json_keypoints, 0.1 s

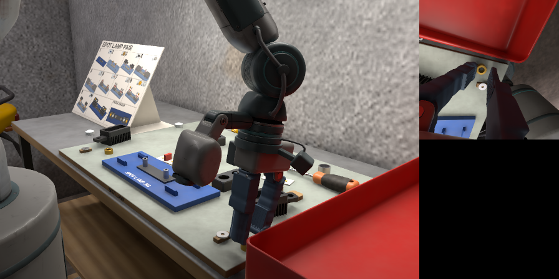R 334 -323 45, -20 1 -98, -98 6 20, 25. Base. Camera -63 -675 362, 65 70 -30, 73 -68 0
{"arm": {"points": [357.9, -324.0, 162.6, 355.8, -324.2, 40.5, 311.4, -321.4, 49.7]}, "base": [0.0, 0.0, 0.000]}

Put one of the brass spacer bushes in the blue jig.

{"arm": {"points": [358.7, -321.8, 150.4, 356.8, -321.9, 28.2, 312.4, -319.2, 37.4]}, "base": [0.1, 0.2, 0.000]}
